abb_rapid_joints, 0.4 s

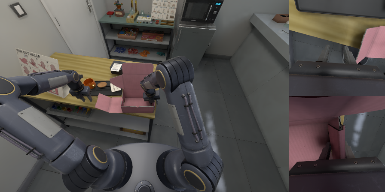R joints -39 59 -24 93 -14 45 34, 471 -71 29, 0 -24 -97, 1 -97 24, 35. L joints 38 34 21 92 -38 55 2, 464 403 84, 0 0 -100, 1 -100 0, 40. Torso joints 553. Base. Head 0 54. Camera 44 3 716, 58 0 -81, 0 -100 0
T_ROB_R: MoveAbsJ [-39.0,59.3,-24.4,92.9,-14.3,45.3,34.2], vmax, fine, tool0;
T_ROB_R: g_MoveTo 35.3;
T_ROB_L: MoveAbsJ [38.3,33.9,21.5,91.8,-38.0,55.2,1.7], vmax, fine, tool0;
T_ROB_L: g_MoveTo 40.3;
Set_torso [552.6];
Set_base [0.0,0.0,0.0];
Set_head [-0.1,54.4];

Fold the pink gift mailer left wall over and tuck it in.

T_ROB_R: MoveAbsJ [-38.4,59.9,-24.4,92.9,-14.3,44.7,34.2], vmax, fine, tool0;
T_ROB_R: g_MoveTo 35.1;
T_ROB_L: MoveAbsJ [37.9,38.4,18.8,92.4,-40.8,49.8,3.7], vmax, fine, tool0;
Set_head [-0.1,54.2];
